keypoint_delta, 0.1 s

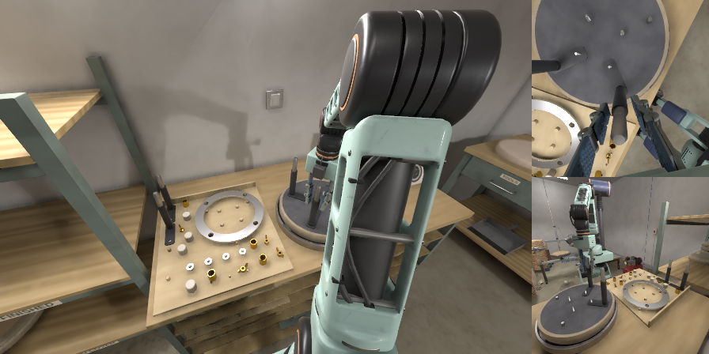R 170 488 499, -2 100 0, 82 1 -57, 42. Base. Camera 680, 0 61 79, 100 0 0

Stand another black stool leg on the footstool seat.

R500494500500500500500500500 B500500500
